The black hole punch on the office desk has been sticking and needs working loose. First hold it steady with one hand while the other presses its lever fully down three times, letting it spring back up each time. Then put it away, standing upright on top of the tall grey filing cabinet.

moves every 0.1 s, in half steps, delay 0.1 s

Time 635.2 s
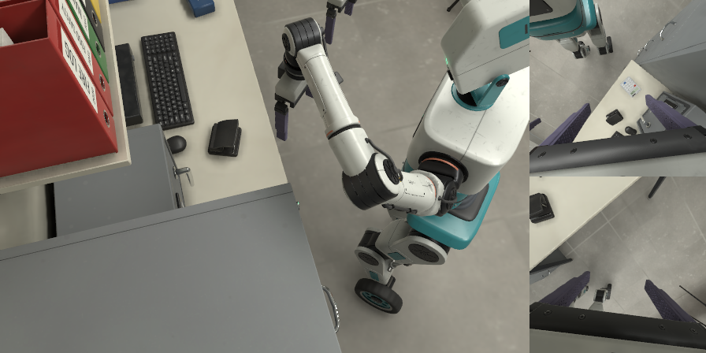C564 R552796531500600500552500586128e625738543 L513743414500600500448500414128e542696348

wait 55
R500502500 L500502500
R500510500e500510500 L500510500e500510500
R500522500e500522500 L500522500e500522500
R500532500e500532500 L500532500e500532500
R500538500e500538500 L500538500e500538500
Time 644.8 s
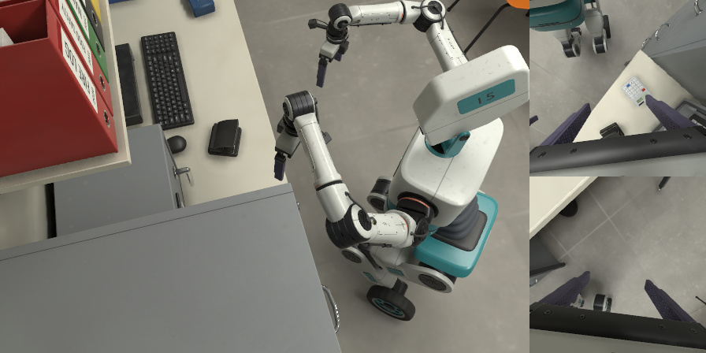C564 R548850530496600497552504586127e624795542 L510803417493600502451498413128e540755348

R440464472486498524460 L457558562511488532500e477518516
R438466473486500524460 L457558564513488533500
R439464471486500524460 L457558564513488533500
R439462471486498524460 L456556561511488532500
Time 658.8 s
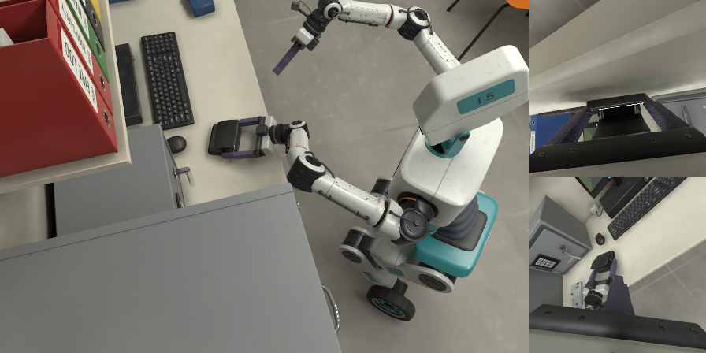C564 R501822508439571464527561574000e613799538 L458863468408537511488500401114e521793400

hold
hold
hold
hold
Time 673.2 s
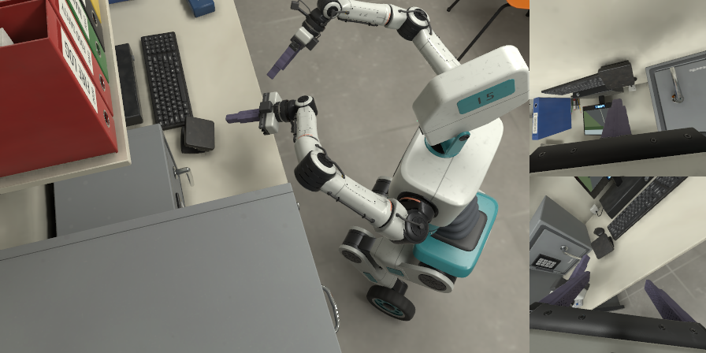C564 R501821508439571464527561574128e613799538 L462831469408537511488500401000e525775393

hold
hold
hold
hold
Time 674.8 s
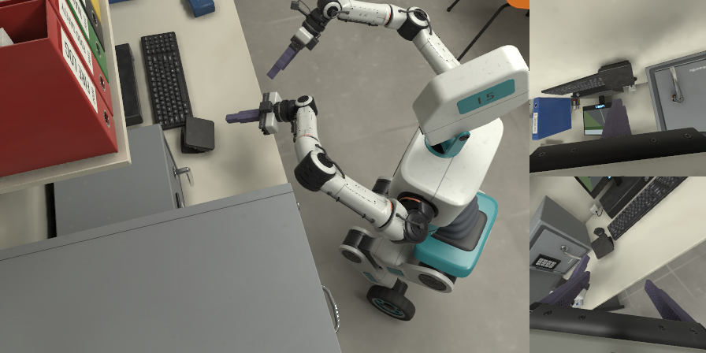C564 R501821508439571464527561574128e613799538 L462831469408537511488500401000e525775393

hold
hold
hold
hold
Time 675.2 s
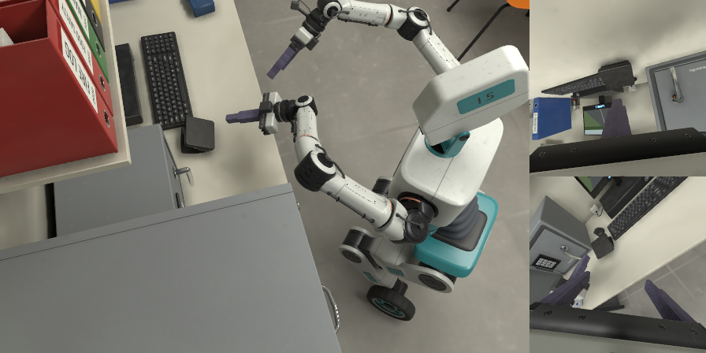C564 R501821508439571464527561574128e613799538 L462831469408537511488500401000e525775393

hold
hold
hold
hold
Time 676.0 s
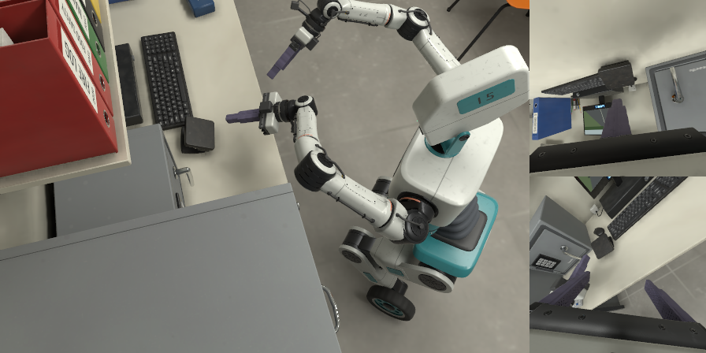C564 R501821508439571464527561574128e613799538 L462831469408537511488500401000e525775393

L500500500500500500540
L500500500500500500540
L500500500500500500540
L500500500500500500540
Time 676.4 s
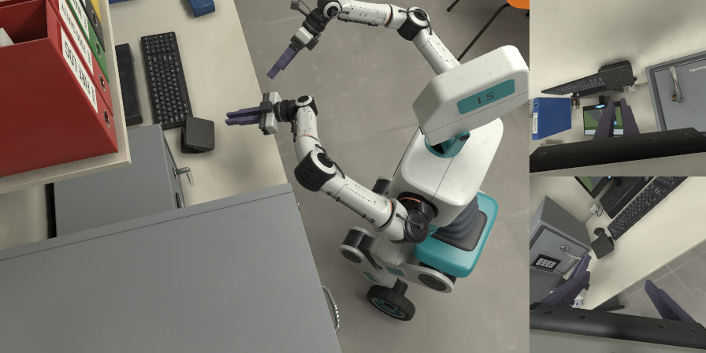C564 R501821508439571464527561574128e613799538 L462831469408537511488500401025e525775393

L500500500500500500540
L500500500500500500540
L500500500500500500540
L500500500500500500523
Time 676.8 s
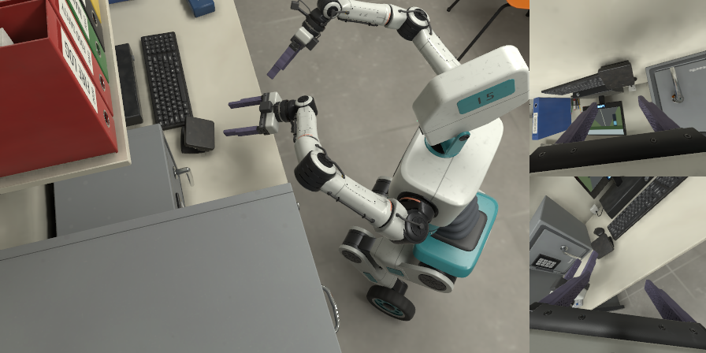C564 R501821508439571464527561574128e613799538 L462831469408537511488500401105e525775393

hold
hold
R503500504 L496504500500498500500
R519498516 L481520502500494500500
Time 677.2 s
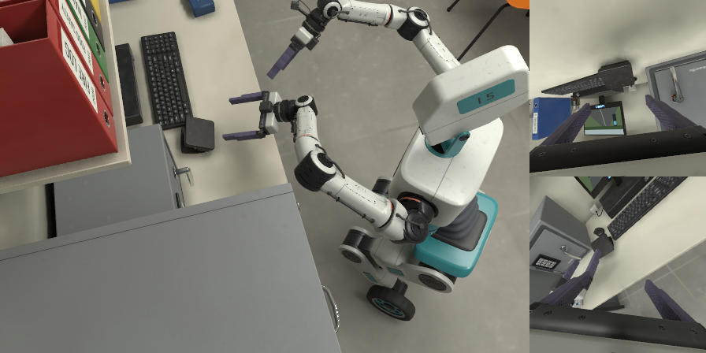C564 R501821508439571464527561574128e613799538 L462831469408537511488500401128e525775393

R538496531 L464540505499488497500
R555494548 L450556507500484496500
R564494557 L441562508502480496500
R567494559 L439562507501480498500e495582548
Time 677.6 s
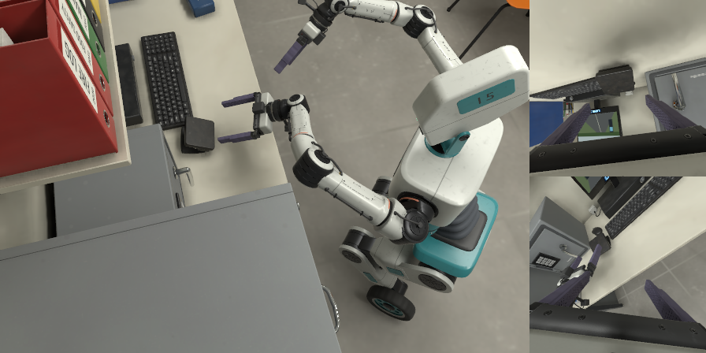C564 R508820514439570464527561574128e620800541 L455838470408539503497500400128e524782399

R567494559 L441558503499484497500e496582540
R570494558 L445552498e499562526
R568494557 L452540499e498546514
R563492554 L456530499
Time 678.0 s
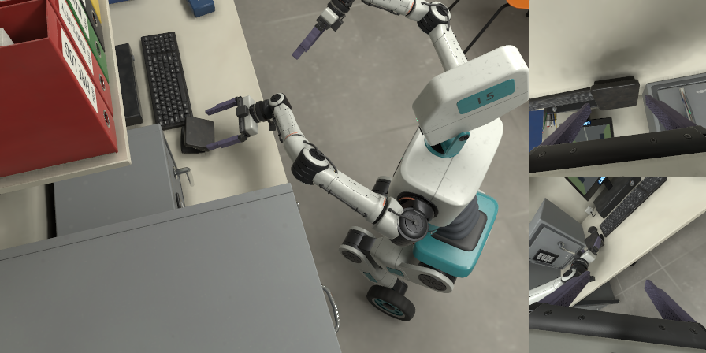C564 R523819527439570464527561574128e633802546 L442851470409541492509500400128e524798408

R557494549 L463526498
R546496539 L472520498
R533496529 L480512500
R517498515 L489506499
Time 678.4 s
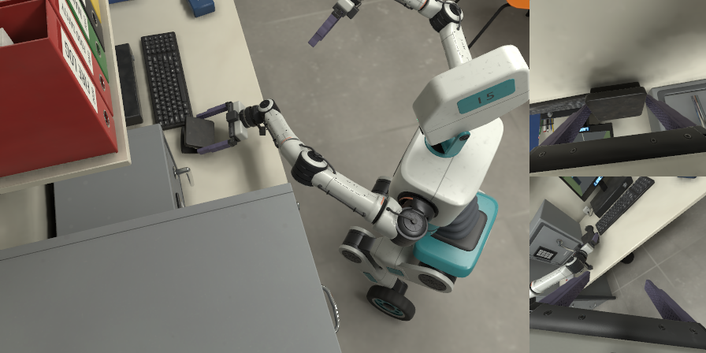C564 R536817538439570464527562574128e643803548 L434857470409541492508500400128e524805410

hold
hold
hold
hold
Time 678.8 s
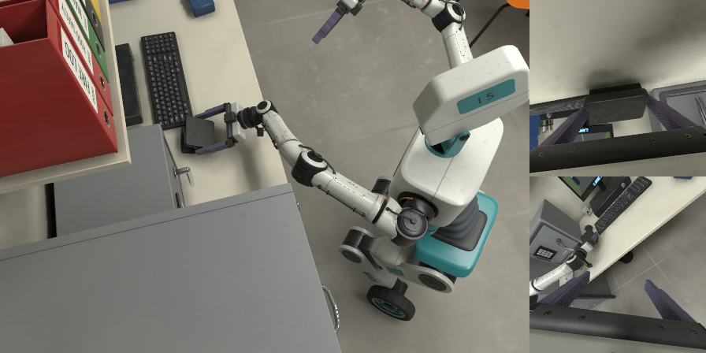C564 R538817540439570464527561574128e644803548 L432858470409541493508500400128e524806410

hold
hold
hold
hold
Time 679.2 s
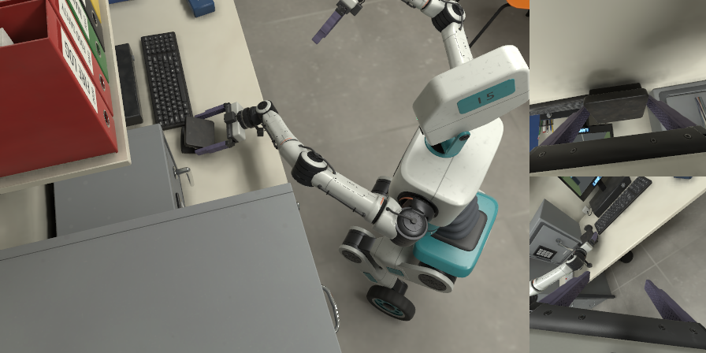C564 R538817540439571464527561574128e644803548 L432858470409541493508500400128e524806410

hold
hold
hold
hold
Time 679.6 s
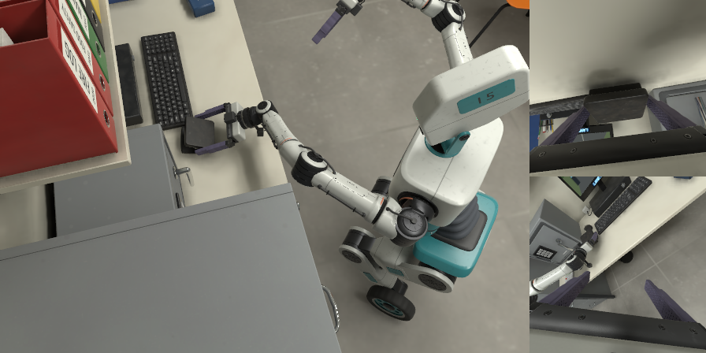C564 R538817540439571464527561574128e644803548 L432858470409541493508500400128e524806410

hold
hold
hold
hold
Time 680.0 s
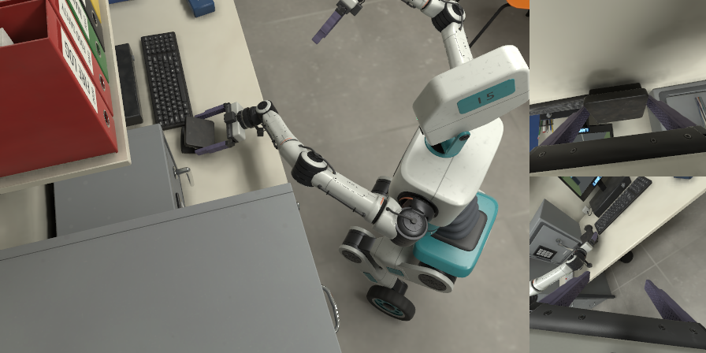C564 R538817540439571464527561574128e644803548 L432858470409541493508500400128e524806410

hold
hold
hold
hold
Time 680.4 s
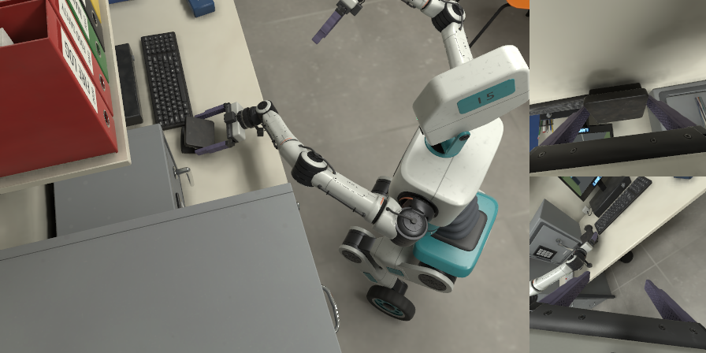C564 R538817540439571464527561574128e644803548 L432858470409541493508500400128e524806410

hold
hold
L500500500500498500460
L500500500500498500460
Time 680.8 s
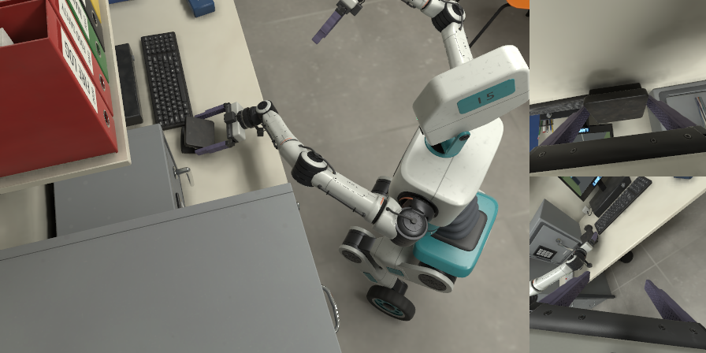C564 R538817540439571464527561574128e644803548 L432858470409541493508500400128e524806410

L500500500500500500460
L500500500
L500500500500500500460
L500500500500500500490
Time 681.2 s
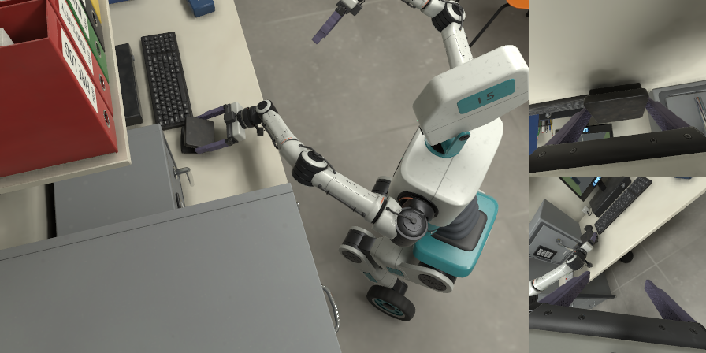C564 R538817540439571464527561574128e644803548 L432858470409541492509500400115e524806411

L500494500500500500490
L504474502500500500490
L511446501
L528422502
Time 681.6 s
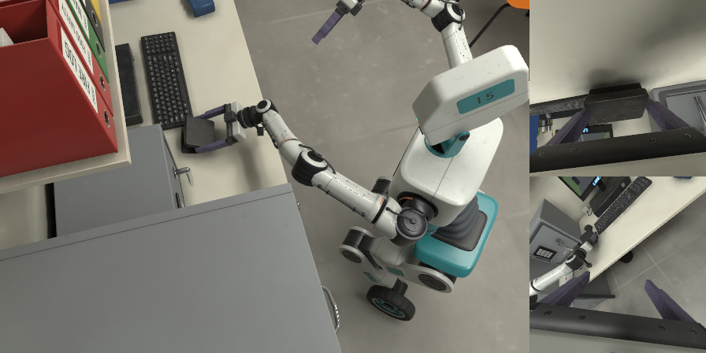C564 R538817540439571464527561574128e644803548 L433856470409541492509500400115e524805410

L541420502
L544434505
L537454502
L520476500
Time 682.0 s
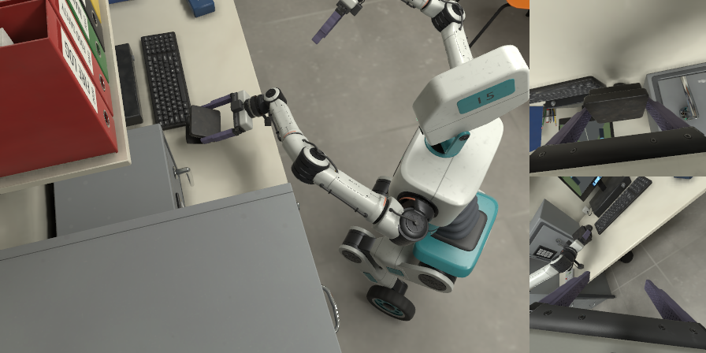C564 R538817540439571464527561574128e644803548 L440841471409541492508500400115e524793407

hold
hold
hold
hold
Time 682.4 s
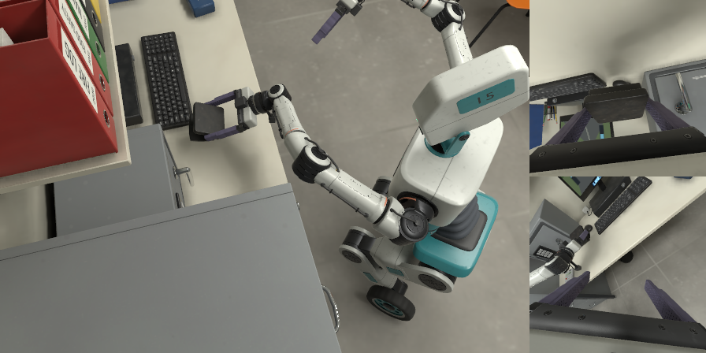C564 R538817540439571464527561574128e644803548 L443838471409541492509500400115e525791406

hold
hold
L502498501499500502500
hold
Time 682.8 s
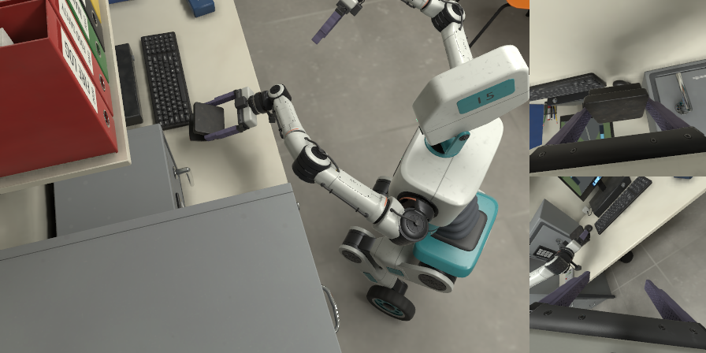C564 R538817540439571464527561574128e644803548 L443838471409541492509500400115e525791406

hold
hold
hold
hold
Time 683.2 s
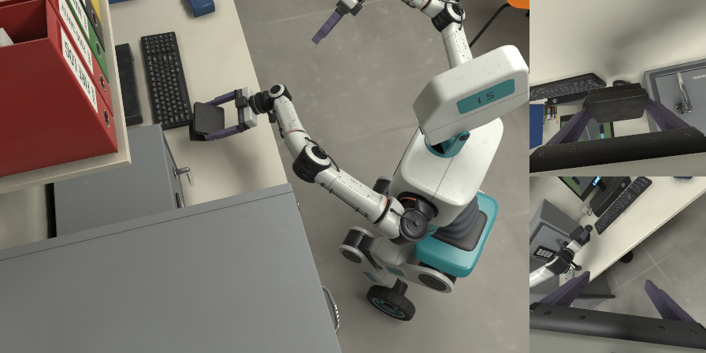C564 R538817540439571464527561574128e644803548 L443838471409541492509500400115e525791407

hold
hold
hold
hold
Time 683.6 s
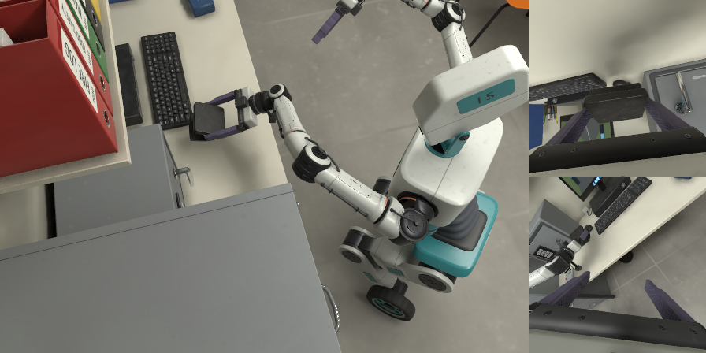C564 R538817540439571464527561574128e644803548 L443838471409541492509500400115e525791407

hold
hold
hold
hold
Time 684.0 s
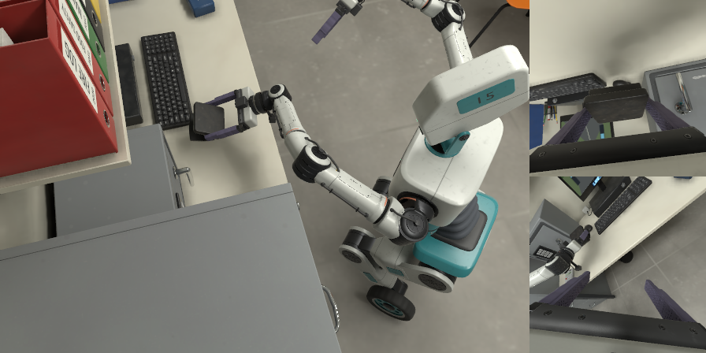C564 R538817540439571464527561574128e644803548 L443838471409541492509500400115e525791407

hold
hold
L505496498509494504500
L509494495517488506500
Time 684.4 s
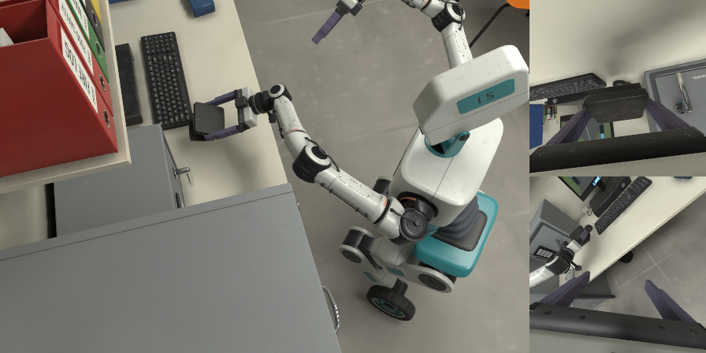C564 R538817540439571464527561574128e644803548 L443838471409541492509500400115e525791407

L513492495523486507500
L516492494527482508500
R500500500 L517492492529480509500
L517492492529480509500
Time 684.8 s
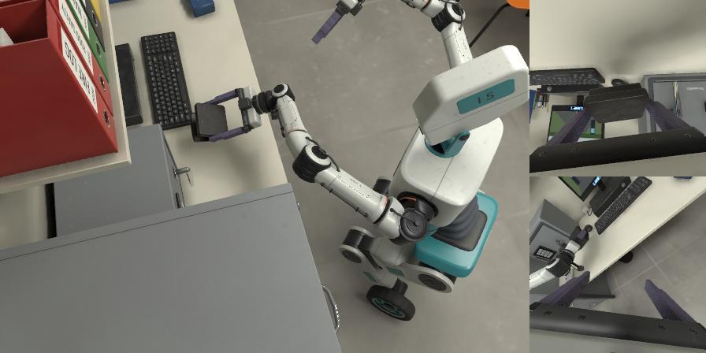C564 R538817540439571464527561574128e644803548 L445837470408538488519517403115e525792407

L515492492531480510500
L517492492531480510500
L519492493530480507500
L517492492529480509500
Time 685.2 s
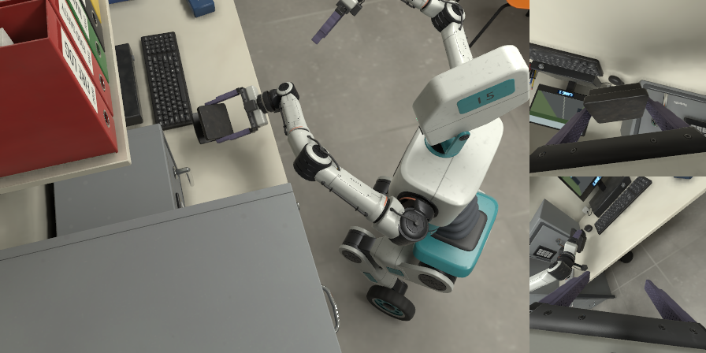C564 R538817540439571464527561574128e644803548 L449836468408535483531540414115e526793409

L515494492529480509500
L516494494529480509500
L517492492529480509500
L519494493529480509500
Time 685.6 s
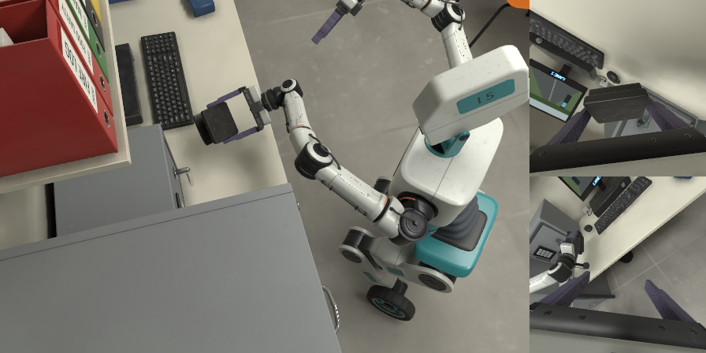C564 R538817540439571464527561574128e644803548 L452835467409534476541560431115e527794411

L517496492529480509500
L517496492529480509500
L517496492529480509500
L519496493529480509500
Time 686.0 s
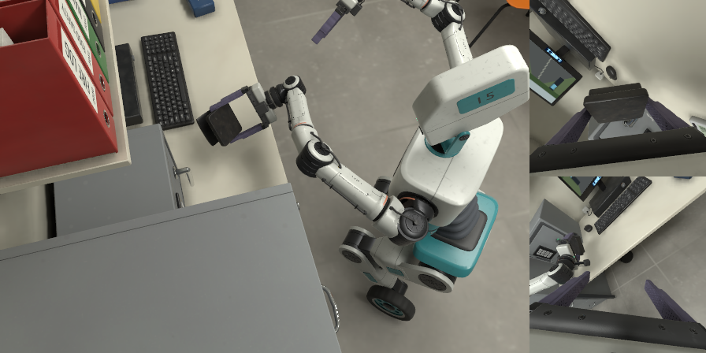C564 R538817540439571464527561574128e644803548 L456834465411534470545576453115e528795413

L518498495529480509500
L517498492529480509500
L517498492529480509500
L519498493531482510500
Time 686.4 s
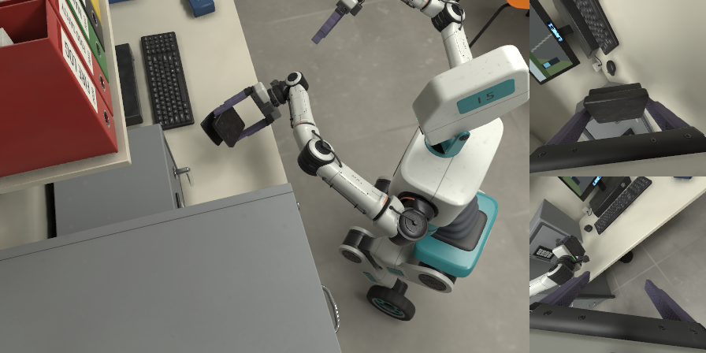C564 R538817540439571464527561574128e644803548 L460834463414536464545586478115e529796415

L519498493531480510500
L517500492529480509500
L518500495529480509500
L518500495529480509500e507492503
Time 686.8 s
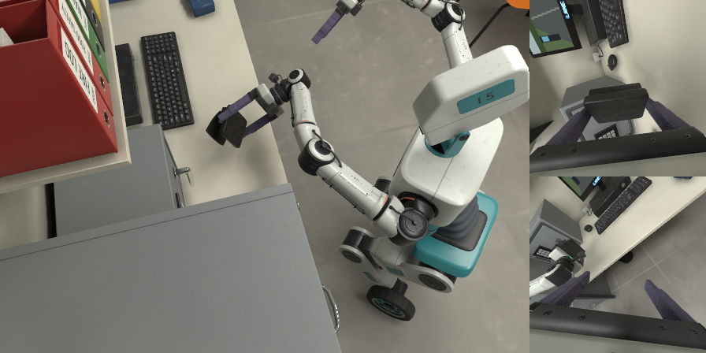C564 R538817540439571464527561574128e644803548 L464834462417539460540591505115e529797415

L518500495529480509500e507490503
L519500493529480509500e504492502
L519502493530480507500e503488499
L517502492529480509500e504484500
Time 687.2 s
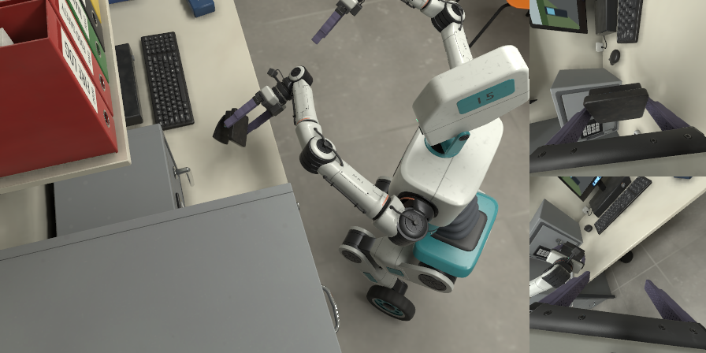C564 R538817540439571464527561574128e644803548 L468835461421543457532590531115e530796416

L516502494529480509500e506482501
L518502495529480509500e504486500
L520502496529480509500e505482498
L518504495529480509500e504480495
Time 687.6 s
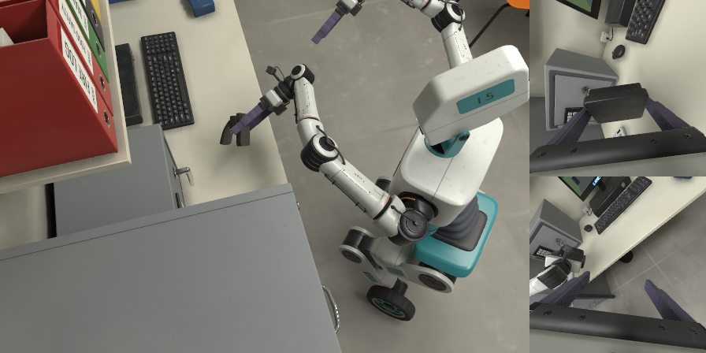C564 R538817540439571464527561574128e644803548 L471836460425548455520581555115e531793416

L518504495529480509500e505478494
L518506495530480507500e503482495
L518504495530480507500e499486493
L518504495529480509500e500484491
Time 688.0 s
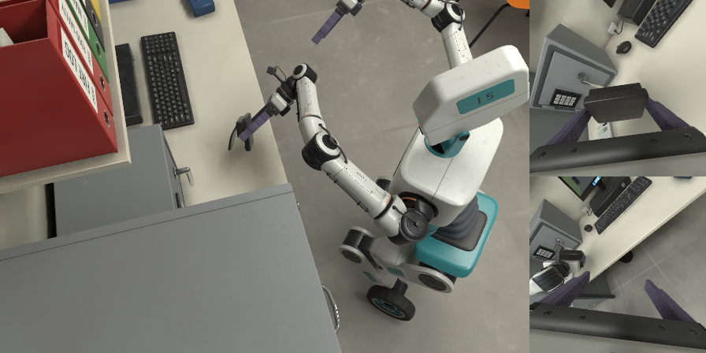C564 R538817540439571464527561574128e644803548 L475837459428554456505568573115e531789415

L517506497529480509500e500484491
L517506497529480509500
L517506497529480509500
L515506496529480509500e501482489
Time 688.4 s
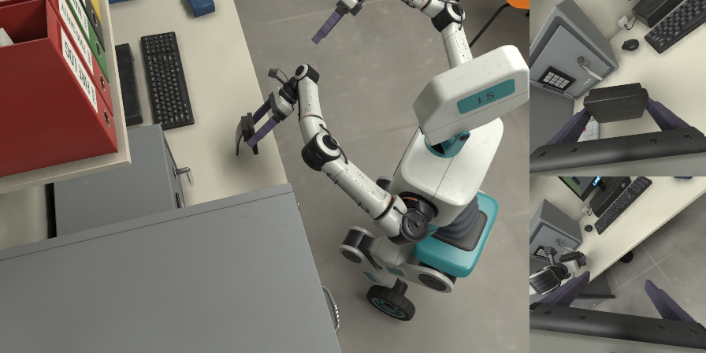C564 R538817540439571464527561574128e644803548 L479839458431559458489549586115e531786413

L512506497527480508500e504480491
L514508498527480508500
L517514497525482508500
L518518495523484507500
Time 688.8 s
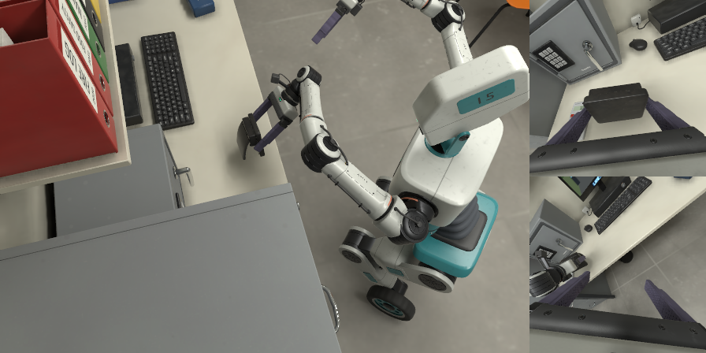C564 R538817540439571464527561574128e644803548 L482841457433563461473529592115e530783410

L517522497522486506500
L514522498520486505500
L510518498515488505500
L507514499514490504500
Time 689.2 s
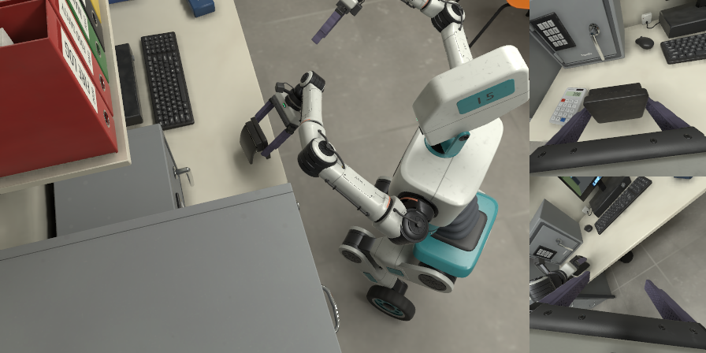C564 R538817540439571464527561574128e644803548 L485846456435567464462511592115e528784407

L506514501514492504500
L504514500512492503500
L504520500
L503522499
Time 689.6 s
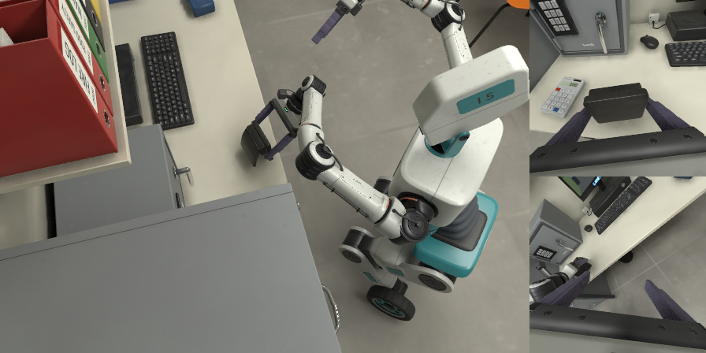C564 R538817540439571464527561574128e644803548 L486850456435569467455501589115e526785406

L503520499
L503514499
L502508501
hold
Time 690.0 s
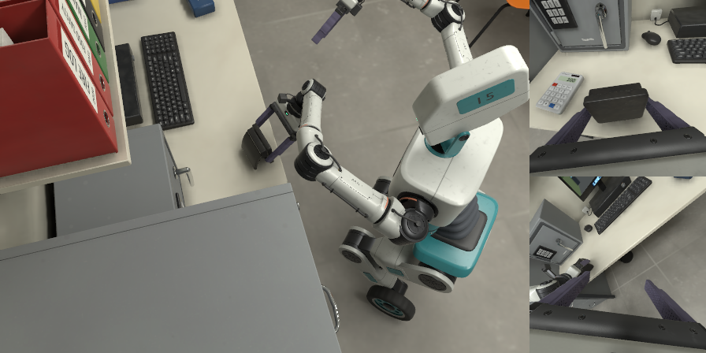C564 R538817540439571464527561574128e644803548 L487854456435569467455500589115e526787406

hold
hold
hold
hold
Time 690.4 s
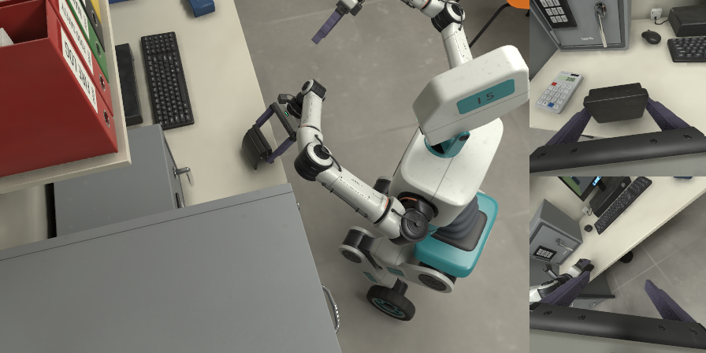C564 R538817540439571464527561574128e644803548 L487855456435569467455500589115e526788406

hold
hold
hold
hold
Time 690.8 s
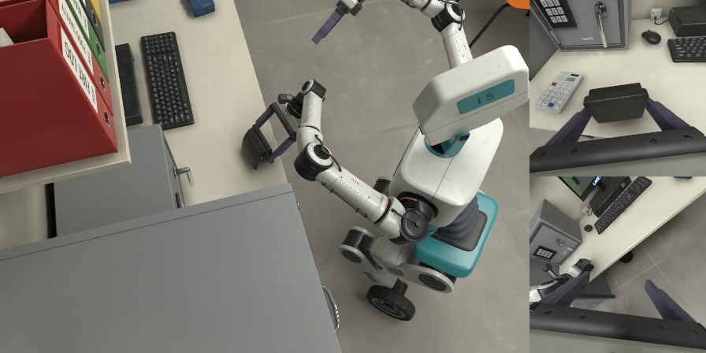C564 R538817540439571464527561574128e644803548 L487855456435569467455501589115e526788406

hold
hold
hold
hold
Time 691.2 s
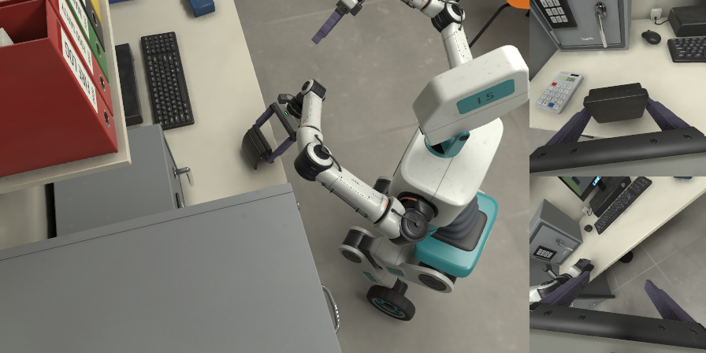C564 R538817540439571464527561574128e644803548 L487855456435569467455501589115e526788406

hold
hold
hold
hold
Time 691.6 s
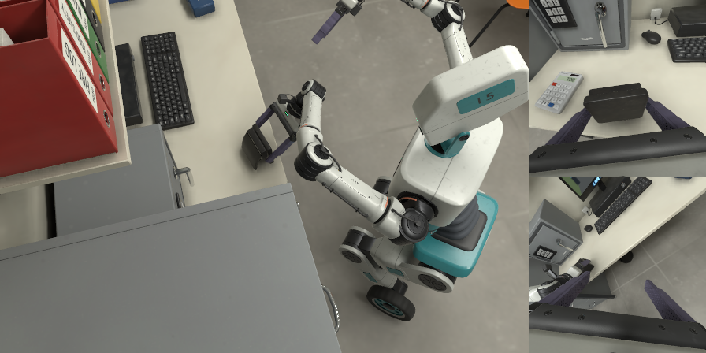C564 R538817540439571464527561574128e644803548 L487855456435569467455501589115e526788406

hold
hold
hold
hold
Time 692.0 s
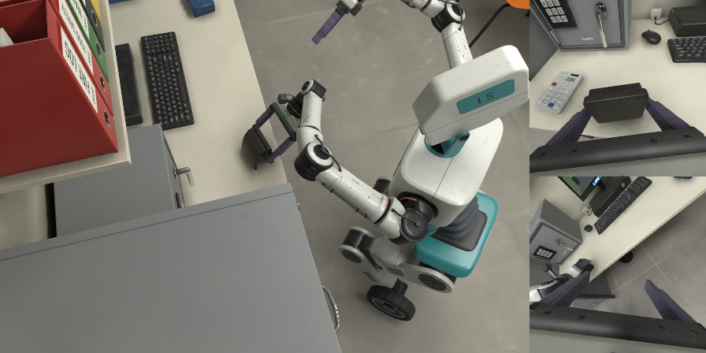C564 R538817540439571464527561574128e644803548 L487855456435569467455501589115e526788406

hold
hold
hold
hold
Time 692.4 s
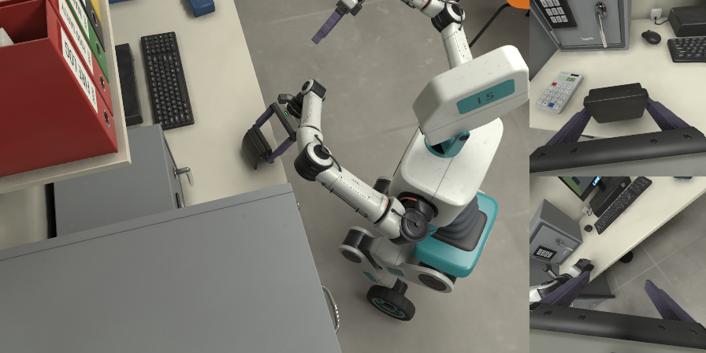C564 R538817540439571464527561574128e644803548 L487855456435569467455501589115e526788406

hold
hold
hold
hold
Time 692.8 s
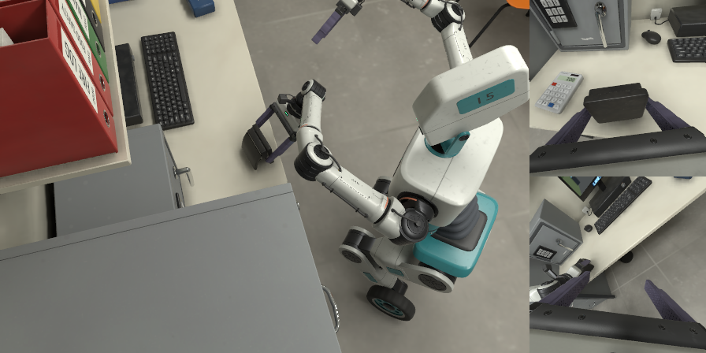C564 R538817540439571464527561574128e644803548 L487855456435569467455501589115e526788406

hold
hold
hold
hold
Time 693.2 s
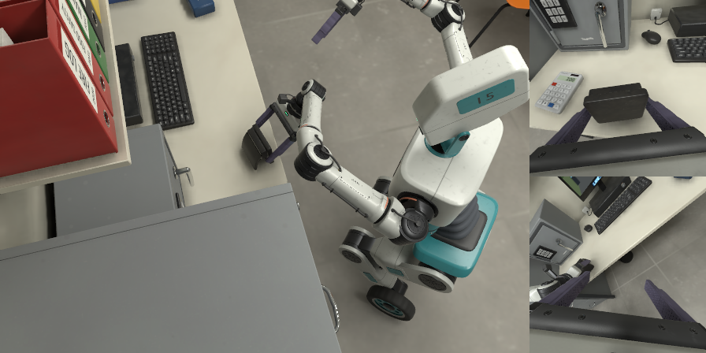C564 R538817540439571464527561574128e644803548 L487855456435569467455501589115e526788406

hold
hold
hold
hold
